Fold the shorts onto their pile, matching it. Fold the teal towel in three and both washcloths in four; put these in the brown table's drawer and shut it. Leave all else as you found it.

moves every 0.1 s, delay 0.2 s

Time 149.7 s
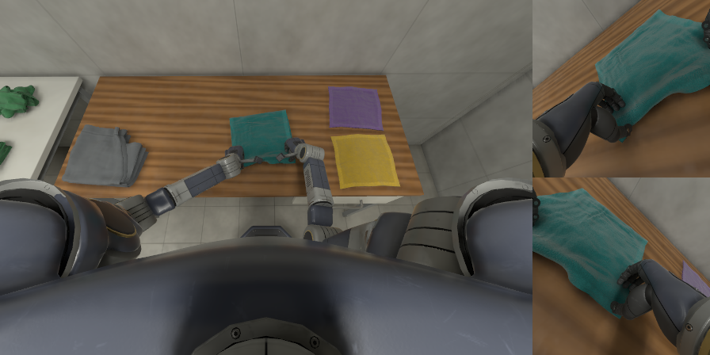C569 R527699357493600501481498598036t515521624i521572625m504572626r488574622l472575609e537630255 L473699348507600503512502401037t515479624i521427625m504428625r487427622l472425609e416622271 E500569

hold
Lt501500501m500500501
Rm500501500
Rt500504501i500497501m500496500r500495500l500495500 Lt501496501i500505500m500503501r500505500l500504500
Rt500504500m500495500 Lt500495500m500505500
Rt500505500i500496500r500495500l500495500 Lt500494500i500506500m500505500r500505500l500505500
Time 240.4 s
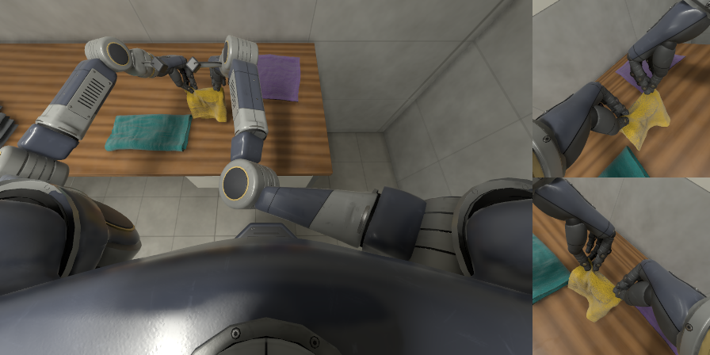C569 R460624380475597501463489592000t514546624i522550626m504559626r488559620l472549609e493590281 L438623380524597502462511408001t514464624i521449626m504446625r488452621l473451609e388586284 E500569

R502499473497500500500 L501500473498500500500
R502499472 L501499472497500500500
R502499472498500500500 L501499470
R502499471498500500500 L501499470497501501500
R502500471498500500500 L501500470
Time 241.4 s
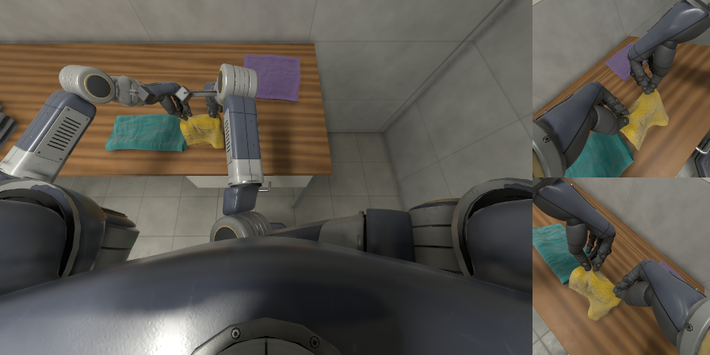C569 R460622350475597494462496593000t514546624i522550626m504559626r488559620l472549609e490596258 L438622351524597494463504407001t514464624i521449626m504446625r488452621l473451609e381586263 E500569

R502506484498500500500e502504489 L501507484
R501505489 L501505488
R501502494499500500500 L501502493499500501500
hold
hold
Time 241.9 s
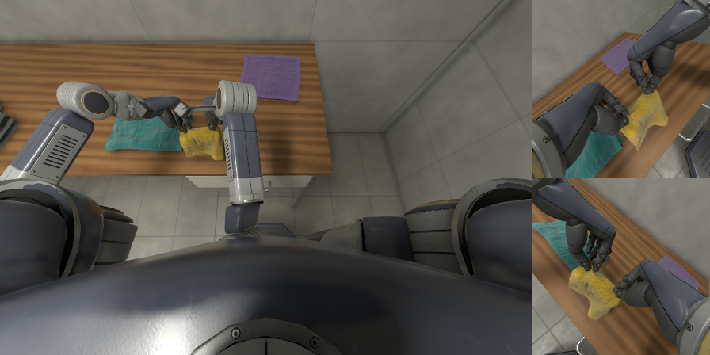C569 R460625342476597491463500593000t514546624i522550626m504559626r488559620l472549609e491599250 L438625342524597491463501407001t514464624i521449626m504446625r488452621l473451609e380588255 E500569

hold
L500499498
R502500499
R502502501 L501502501499500500500
R502506504499500500500 L501506504
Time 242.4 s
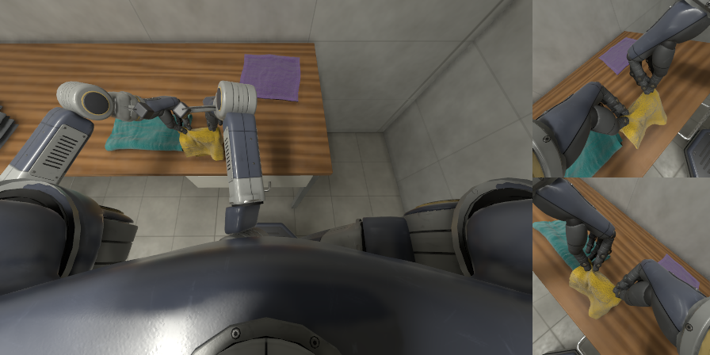C569 R460625342476597490462500593000t514546624i522550626m504559626r488559620l472549609e491599250 L438625342524597491463500407001t514464624i521449626m504446625r488452621l473451609e380588254 E500569

R502510508498500500500 L500509508499500500500
R501512511498500500500 L500512511498500500500
R501513512498500500500 L501513512498500500500
R502513512498500500500 L501513512498500501500
R502513512498501500500 L501513511498500501500
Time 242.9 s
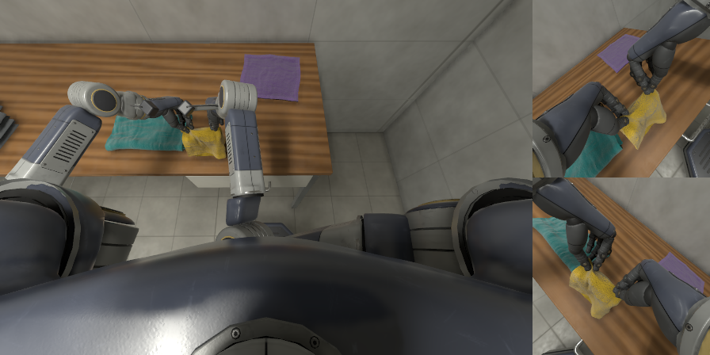C569 R460630346476596487462503593000t514546624i522550626m504559626r488559620l472549609e491599253 L438630346524596488462498407001t514464624i521449626m504446625r488452621l473451609e381589258 E500569

R502513512498501500500 L501513511498500500500
R502513512498500500500 L500513512498500500500
R501513513498500500500 L500513513498500500500
R501513513498500500500 L500513513497500500500
R502512513498500500500 L500512512e504498516
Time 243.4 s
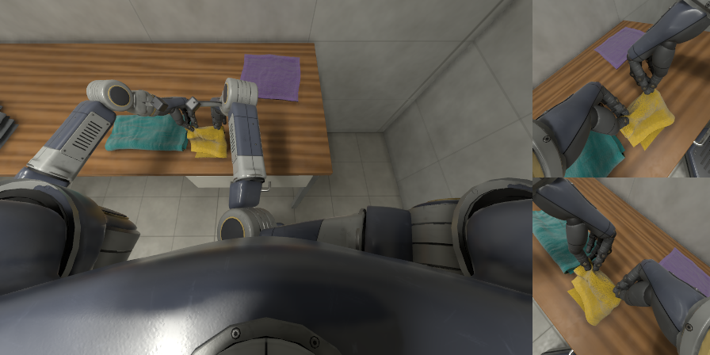C569 R460638352476596483462507592000t514546624i522550626m504559626r488559620l472549609e492599261 L438638353524596484462494408001t514464624i521449626m504446625r488452621l473451609e383591266 E500569

R502512513498500500500 L501512512498500501500
R502512513498500501500 L501512512497499501500
R502512513498501501500 L500512513497499500500
R501512514498501500500 L500512513498500500500
R501512514497500500500 L500512513498500500500
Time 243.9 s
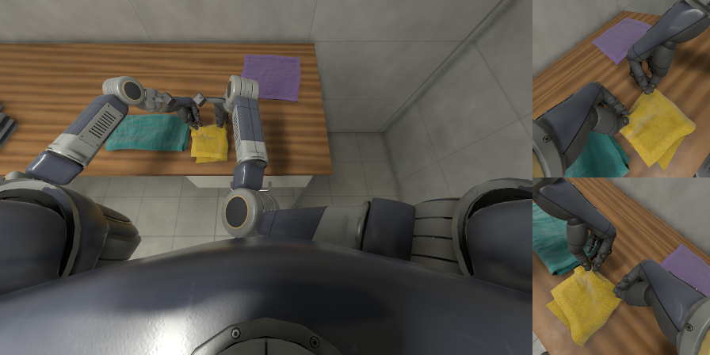C569 R460645360476595479462511592000t514546624i522550626m504559626r488559620l472549609e494598270 L438645360524595478462488408001t514464624i521449626m504446625r488452621l473451609e386591274 E500569

R502512513497500500500 L500512512498500500500
R502512513498500500500 L501512512497500501500
R502512513498500500500 L501512513497500501500
R502511512498501500500 L500511512498500500500
R501510510498501500500 L500510509498500500500
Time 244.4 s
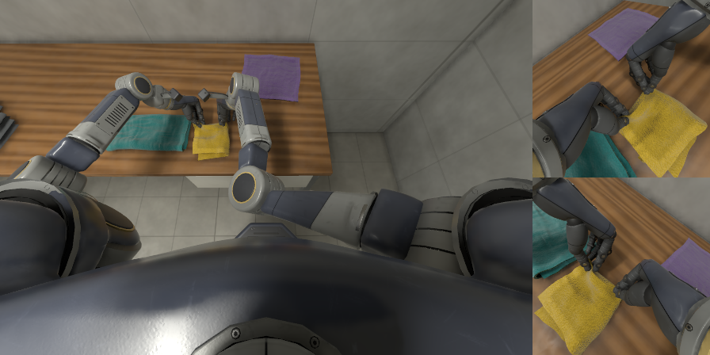C569 R460653367476593474462516591000t514546624i522550626m504559626r488559620l472549609e497596280 L438652367524593473462483409001t514464624i521449626m504446625r488453621l473451609e391593283 E500569

R501507508 L500507507
R502505506499500500500 L500505505499499500500
R502503502 L501503502
hold
hold
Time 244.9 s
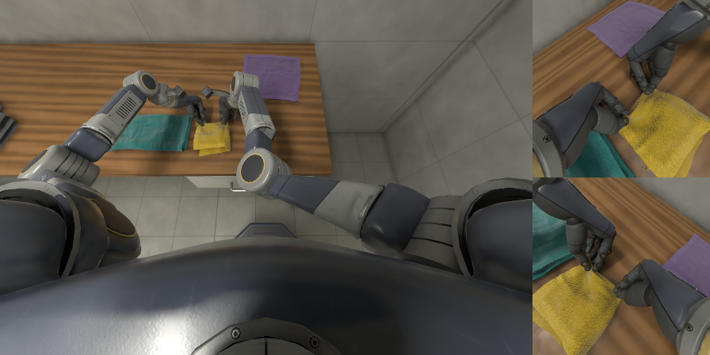C569 R460657372476592470462520591000t514546624i522550625m504559626r488559620l472549609e501594288 L438657372524592470463481409001t514464624i521449626m504446625r488453621l473451609e395593289 E500569

hold
Rt504523489i498488495m500492496r500501501l499504501 L500499499t504474489i499515493m500505497r500498500l499496500
R502499500t502501498i499502499m500501498r500506501l499511501 Lt502493496i500499498m500494499r499490501l497485501
Rt501481501i500516500m500509499r500510501l500521500 Lt501509500i501484500m500489500r499476502l499479501
Rt501479500i500519500m500511499r500510501l501516500 Lt501514500i502484500m500488500r500480501l500484500
Rt502477500i499518500m500511500 Lt500516501i501483499m500487500r501488499
Rt500487499m500505500l501506499 Lt500509500i500492499m500493500r500496499l501495499
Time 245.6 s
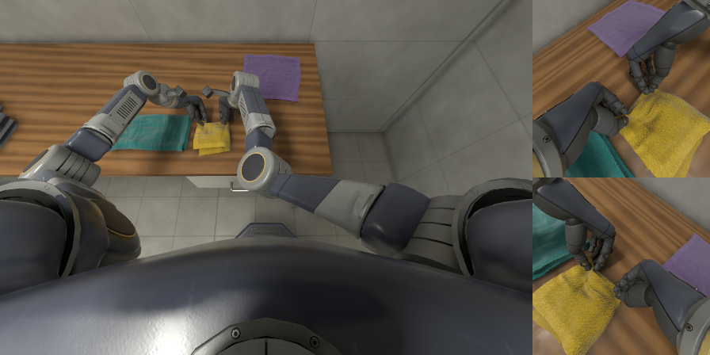C569 R460657372476592470462519591000t514543624i522554625m504562625r488564621l471559610e501594289 L438657372524592470463481409006t515463623i521444626m504441625r487442622l470439610e396593289 E500569

Rt500495500i499503500m500501500 Lt500502500r500499499l501496499
Rt500500501m500499500 Li500501500
Ri500499500
Rt500501500m500499500
hold
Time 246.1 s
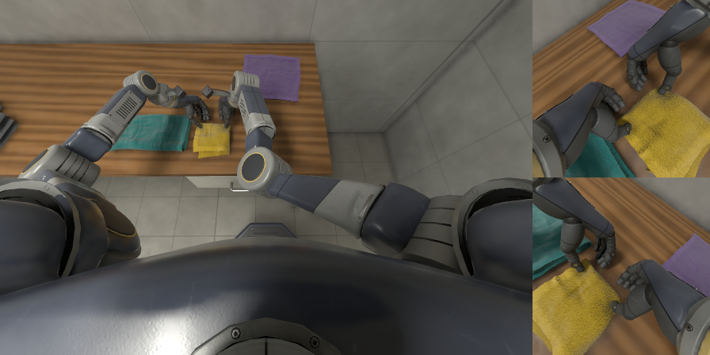C569 R460657372476592470463519591033t515523624i521571626m504571625r488570622l472572609e501594289 L438657372524592470463481409032t515477624i521430625m504430625r488430621l472428609e396593289 E500569

L501498499
R501498499
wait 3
R501498498 L501498499
hold
hold
